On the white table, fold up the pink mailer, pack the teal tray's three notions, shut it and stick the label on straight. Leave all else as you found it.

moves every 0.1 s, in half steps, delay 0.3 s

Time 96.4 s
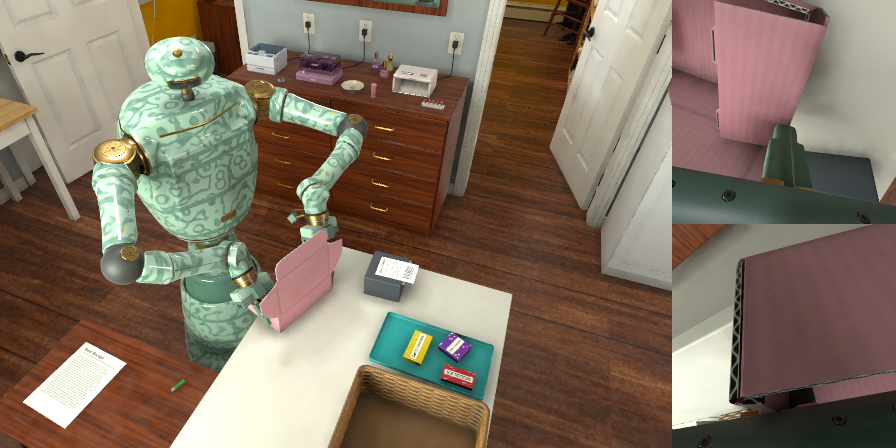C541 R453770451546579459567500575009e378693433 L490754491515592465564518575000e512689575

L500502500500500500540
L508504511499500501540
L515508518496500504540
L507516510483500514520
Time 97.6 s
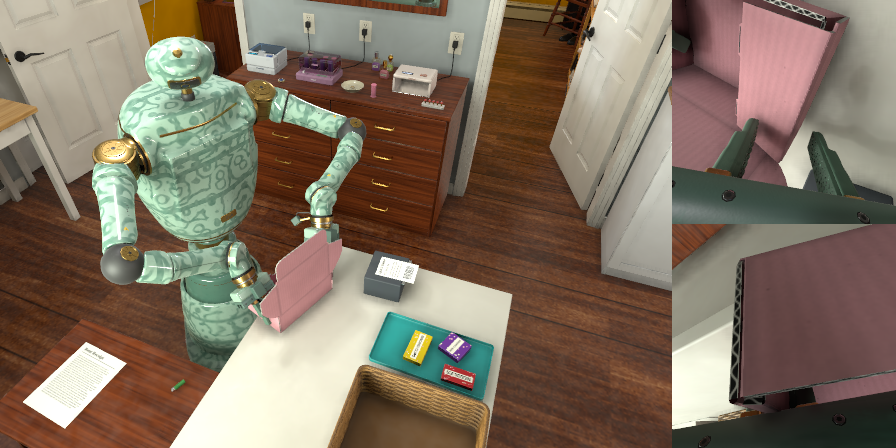C541 R454770451546579459566500575009e378693433 L488759489502585448559541569052e511698584

L499502499
hold
hold
hold
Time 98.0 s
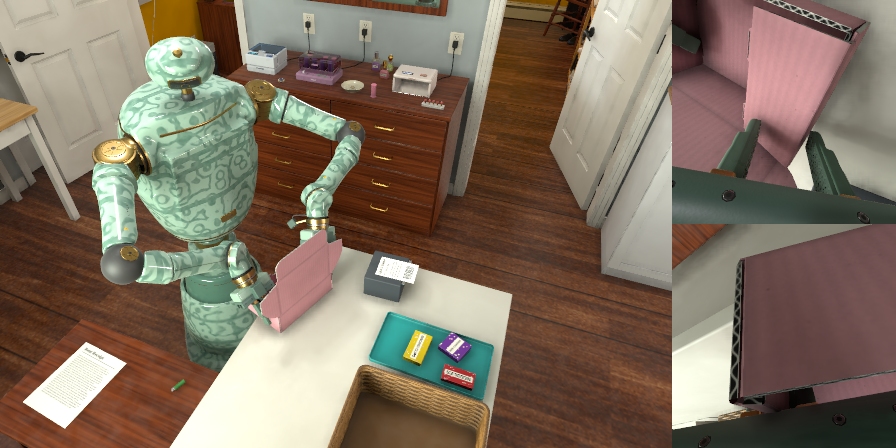C541 R454770451546579459566500575009e378693433 L486759487503584445558543569048e511699583

L497500497
L496500496
R500500500500500500500 L500500500
hold
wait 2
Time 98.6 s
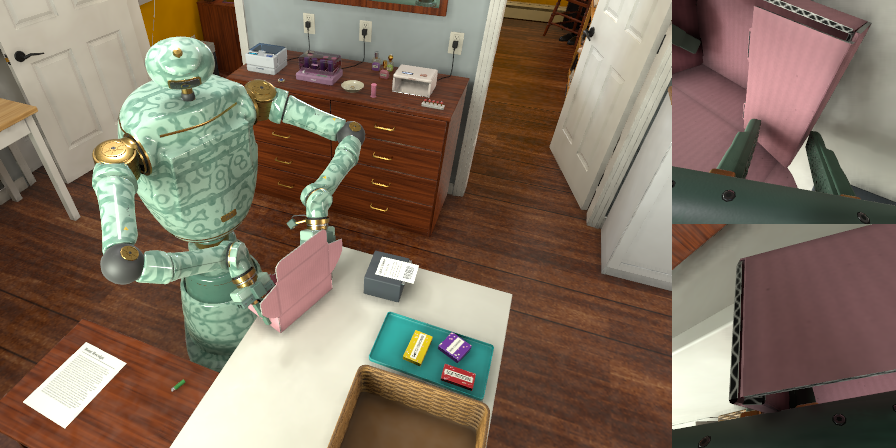C541 R454770451546579459566500575009e378693433 L486759486503584445558543569048e511699583

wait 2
L499502499503500497500
L497510500514498480500
L497516500526498461497
L499518499524496454500
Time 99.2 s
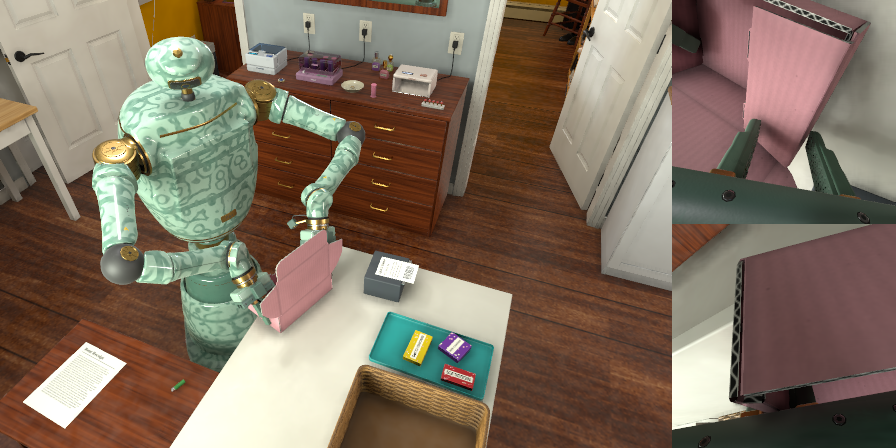C541 R454770451546579460566500575009e378693433 L486759486503584445558543569048e511699583

L501518501519496456500
L504520507513498462497
L507520513509498469492
L510522516500498475500
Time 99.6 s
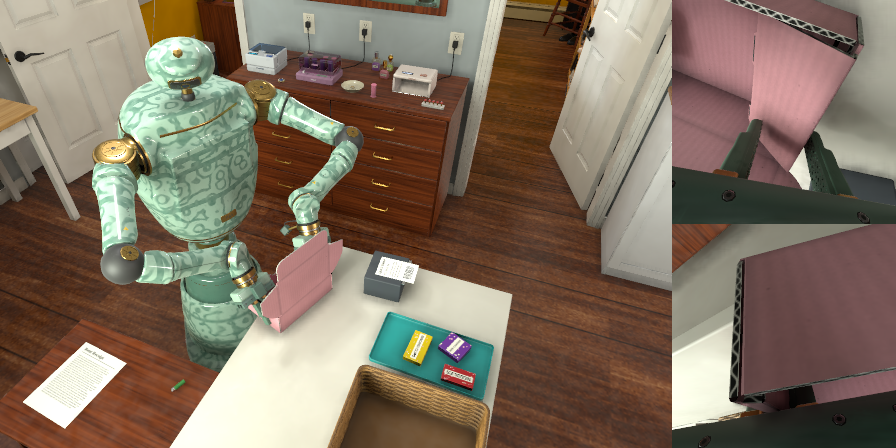C541 R453770451545580460566500575009e378693433 L486761486523587457564520574045e508699572

L511520514493500482463
L507516510493500490500
L503512506496500496500
L499512501
